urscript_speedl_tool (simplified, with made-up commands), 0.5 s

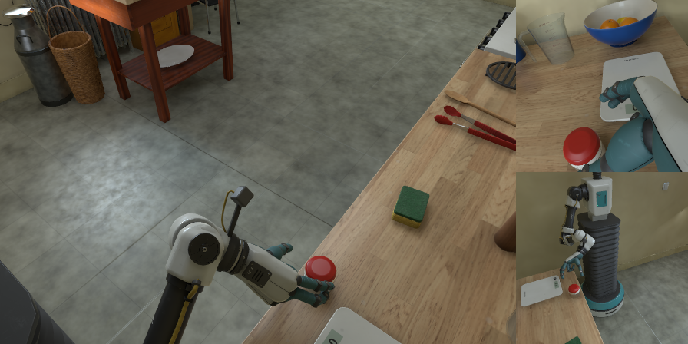R 87 621 358, 62 64 46, 60 0 -80, 91, tips 15 -6 124, 23 100 125, 6 100 125, -10 40 66, -21 39 59. Camera 728, 0 72 70, 100 0 0

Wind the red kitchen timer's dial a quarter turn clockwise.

speedl(in_tool([-0.011, -0.003, 0.094, 0.00, 0.00, 0.00]), a=5)
rq_move(55)
set_thumb([0.000, 0.015, 0.001])
set_index([-0.002, -0.018, 0.000])
set_middle([0.000, -0.017, 0.000])
set_ring([0.000, 0.000, 0.000])
set_little([0.000, 0.000, 0.000])
